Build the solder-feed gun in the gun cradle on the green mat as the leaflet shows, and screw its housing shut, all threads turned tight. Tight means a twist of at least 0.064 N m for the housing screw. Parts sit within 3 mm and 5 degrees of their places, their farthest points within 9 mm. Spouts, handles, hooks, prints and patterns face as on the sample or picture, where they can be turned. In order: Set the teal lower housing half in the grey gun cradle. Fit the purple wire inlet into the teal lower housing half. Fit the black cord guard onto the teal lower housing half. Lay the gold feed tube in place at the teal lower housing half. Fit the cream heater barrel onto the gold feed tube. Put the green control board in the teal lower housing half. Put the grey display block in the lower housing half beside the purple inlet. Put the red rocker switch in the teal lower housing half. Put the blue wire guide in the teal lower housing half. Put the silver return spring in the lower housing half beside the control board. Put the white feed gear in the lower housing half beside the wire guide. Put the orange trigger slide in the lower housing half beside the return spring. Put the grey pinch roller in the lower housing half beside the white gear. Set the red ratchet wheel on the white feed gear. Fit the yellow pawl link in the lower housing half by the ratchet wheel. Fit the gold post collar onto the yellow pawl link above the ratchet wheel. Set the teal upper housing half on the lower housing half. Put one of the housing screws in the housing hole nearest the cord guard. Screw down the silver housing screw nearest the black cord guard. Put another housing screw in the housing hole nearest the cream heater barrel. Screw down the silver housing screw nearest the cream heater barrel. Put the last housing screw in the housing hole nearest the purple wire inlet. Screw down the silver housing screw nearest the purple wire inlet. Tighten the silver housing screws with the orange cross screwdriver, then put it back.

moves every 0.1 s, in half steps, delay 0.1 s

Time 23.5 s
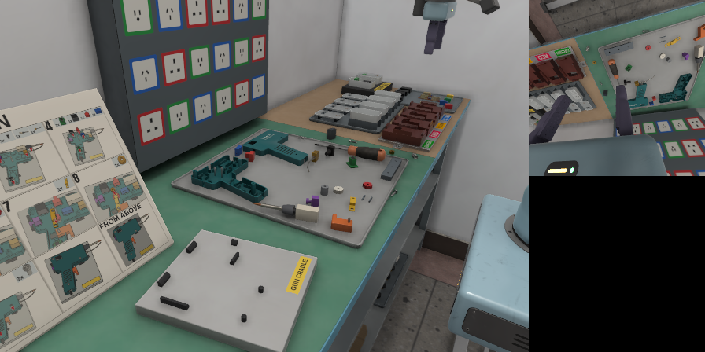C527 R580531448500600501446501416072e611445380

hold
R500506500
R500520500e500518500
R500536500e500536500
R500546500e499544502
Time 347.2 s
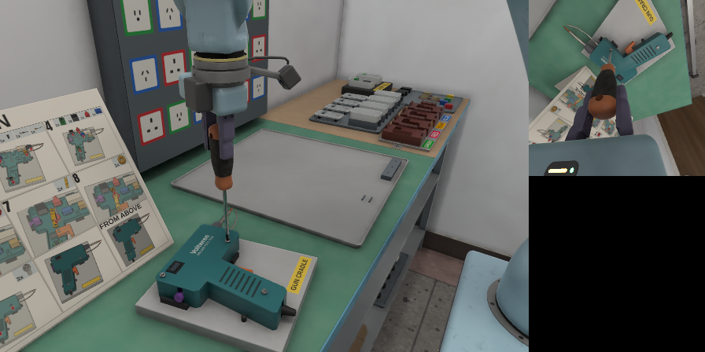C527 R483550360500600501561501421029e559470364

R498508499498528499500
R498510499498526499500
R498510499498520499500
R498510499499512498500
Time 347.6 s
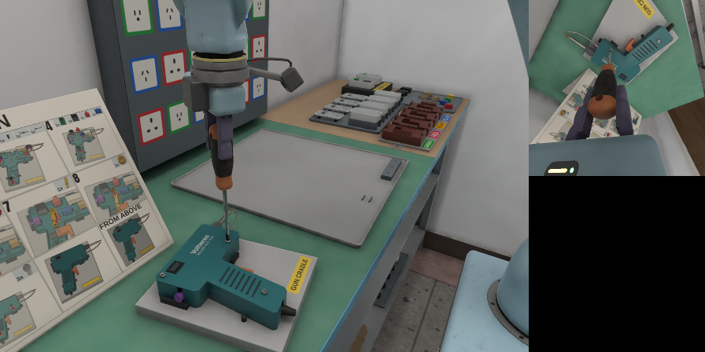C527 R482550360499600501547501411029e559470363

hold
hold
R502510501498502499500
hold
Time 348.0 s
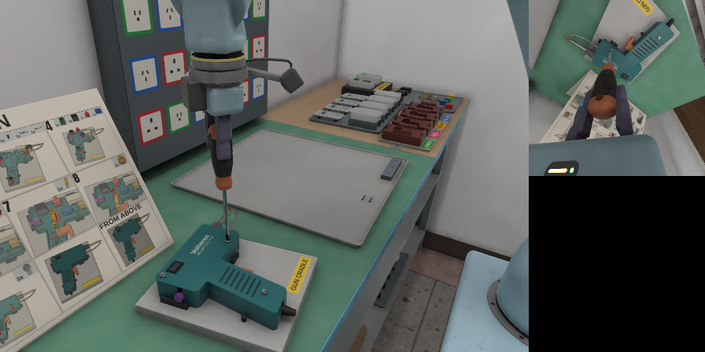C527 R482550359499600501545501411029e559470363

hold
R501508498499494498500
R502506499499488498500
R502504501498490499500
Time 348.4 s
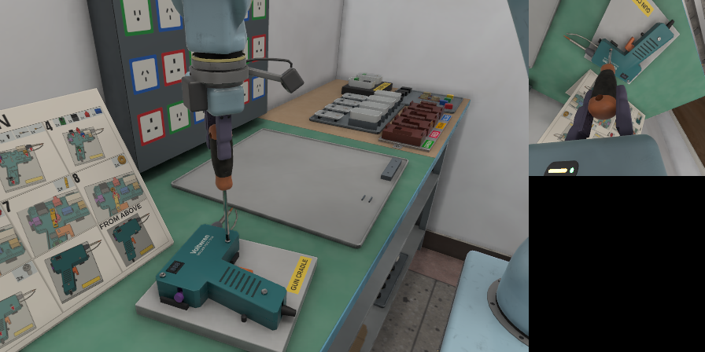C527 R482550359500600501549501413029e559470363

R502500501
R500498500
R502492501
R506482508
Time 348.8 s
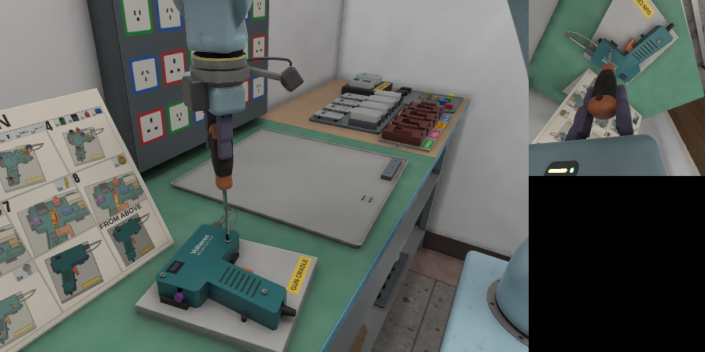C527 R483549360500600500551501414029e559470363

R514474524
R530478558498504501500
R547486587497510503500
R559494607496518507500
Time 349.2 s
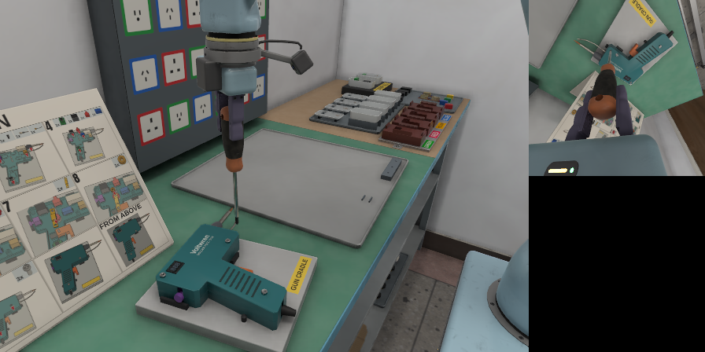C527 R489545371499600499547500412029e566468365

R561498607496526509500
R561500613497530512500
R561500613496532514500
R562500611496534514500
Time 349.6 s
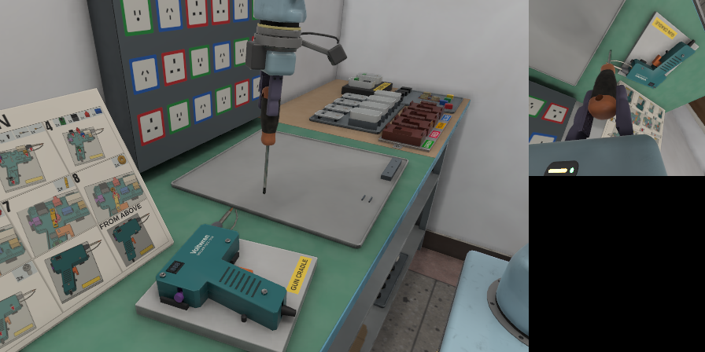C527 R503545398488599497525500403029e577465367

R561500613498534514500
R560500611500532515500
R561500613500532516500
R561500613500532516500
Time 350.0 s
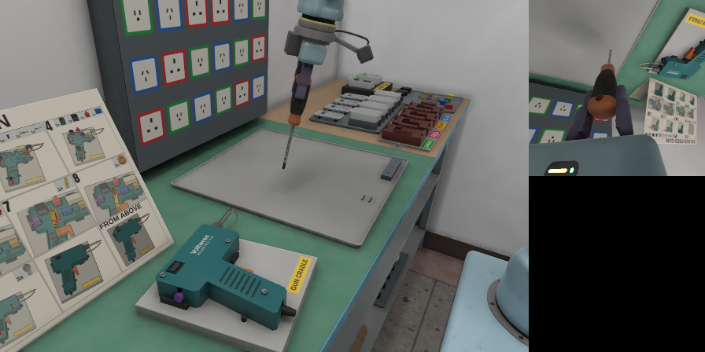C527 R514545419478598499504500400029e583465371

R561500615500534515500
R561500615502534515500
R559500613504532516500
R562500616505532514500
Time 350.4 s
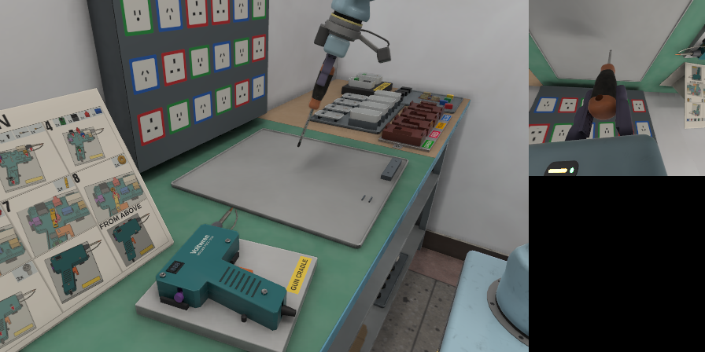C527 R527545444467594507480500402029e587467379

R561500613505532514500
R560510611505532514500
R555528604507530512500e522526558
R543562580506524510500
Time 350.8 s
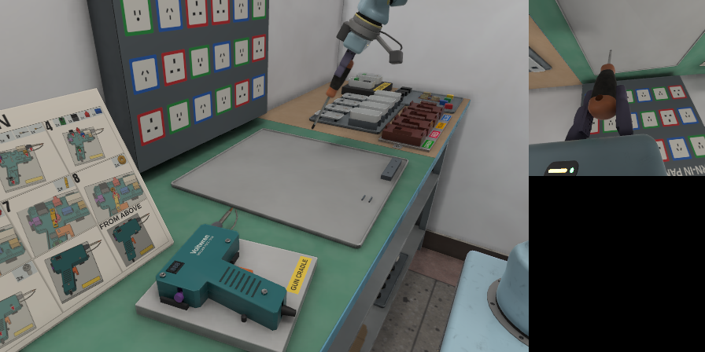C527 R541549471461590520455500411029e591471390

R528588551504516507500
R512580524503508503500
R506560510
R501528502
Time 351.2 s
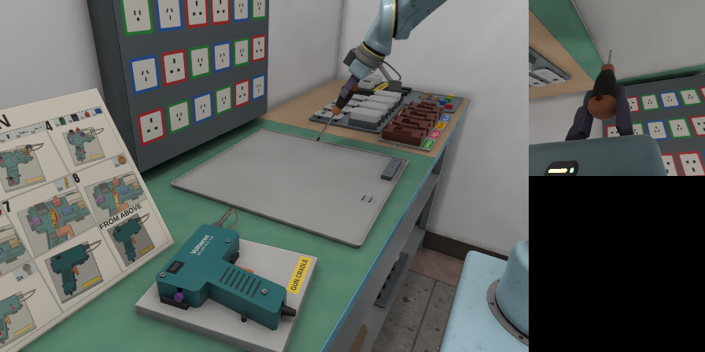C527 R544563476460589523451501413029e593477400

hold
R499500498
hold
hold
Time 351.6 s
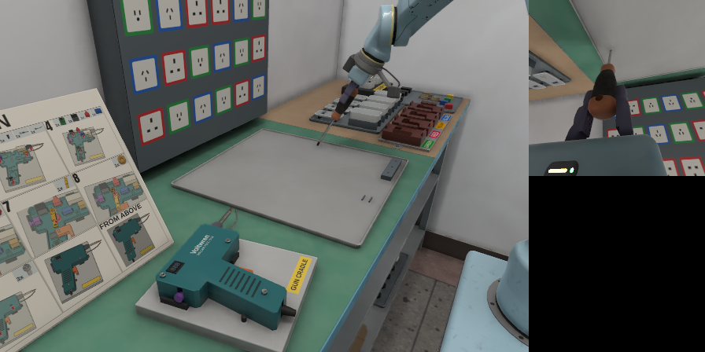C527 R544564476460589523451501413029e593477400

R500500500
R500502500
R498506501499502502500
R501510498498502499500
R510512494495500495500
R521518489491500487500
